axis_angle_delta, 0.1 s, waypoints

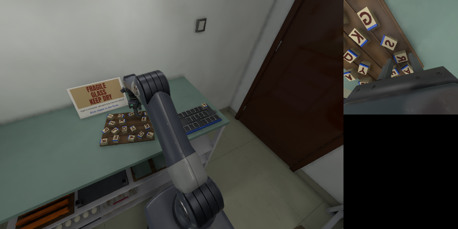R 659 37 900, 1 0 -100, 81 -59 1, 46. Base. Head -26 47. Camera 14 118 1522, 61 -31 -73, -45 -90 0

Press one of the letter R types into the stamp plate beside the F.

position: 0.0 -0.1 -0.7; rotation: 0.25 0.54 0.81 0.5
base: 0.0 0.0 0.0
head: 0.2 0.0
